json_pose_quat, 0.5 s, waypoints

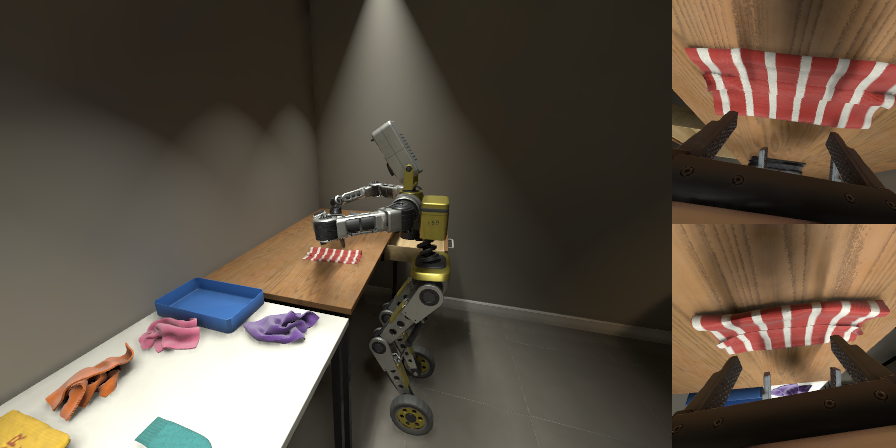R 449 -70 913, -7 55 -83, -98 -19 -4, 110. L 416 19 909, -4 -58 -81, 100 -9 2, 110. Base. Camera -75 1284 1430, 33 -90 -29, -94 -34 -3
{"right": {"position": [0.449, -0.070, 0.913], "rotation": [0.199, -0.741, 0.606, 0.211], "gripper": 0.110}, "left": {"position": [0.416, 0.019, 0.909], "rotation": [0.214, 0.704, 0.640, -0.220], "gripper": 0.110}, "base": [0.000, 0.000, 0.000]}

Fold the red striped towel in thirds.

{"right": {"position": [0.443, -0.060, 0.856], "rotation": [0.236, -0.682, 0.648, 0.245]}, "left": {"position": [0.421, -0.013, 0.860], "rotation": [0.246, 0.649, 0.681, -0.236]}}
